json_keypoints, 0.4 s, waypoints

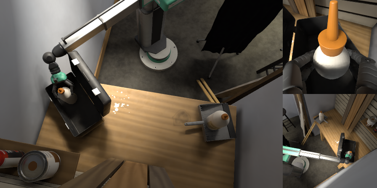R 311 -1054 137, 74 -21 -64, -26 -97 2, 69, tips 18 -39 146, 18 46 147, -18 49 147, -18 -41 146. Camera 909 -851 1336, -25 16 -95, 57 82 -2
{"arm": {"points": [222.5, -1028.9, 213.7, 322.6, -1010.6, 136.0, 299.6, -1096.9, 137.4], "thumb": [18.3, -39.1, 146.0], "index": [18.4, 46.2, 146.7], "middle": [-18.4, 48.6, 146.6], "ring": [-18.4, -41.4, 146.5]}}

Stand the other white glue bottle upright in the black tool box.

{"arm": {"points": [220.7, -1027.6, 193.8, 319.7, -1016.9, 117.2, 300.5, -1088.7, 118.5], "thumb": [18.3, -7.9, 137.9], "index": [16.4, -1.7, 132.7], "middle": [-19.4, -2.4, 132.6], "ring": [-19.4, 9.6, 127.5]}}
